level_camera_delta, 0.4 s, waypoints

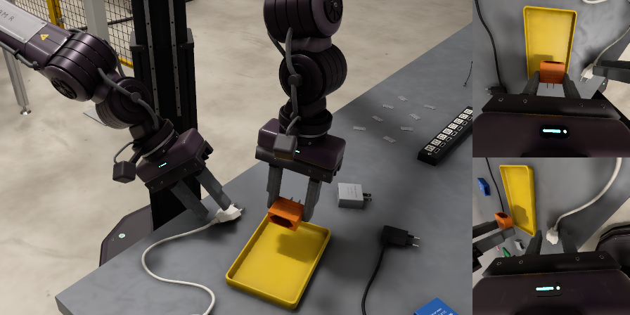R -38 495 590, 59 79 -15, -76 61 21, 37. L 80 460 550, -8 100 -5, -88 -4 47, 44. Camera 531, 0 56 83, 100 0 0

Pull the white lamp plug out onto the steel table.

R488461484500500500518 L502537493499500496490
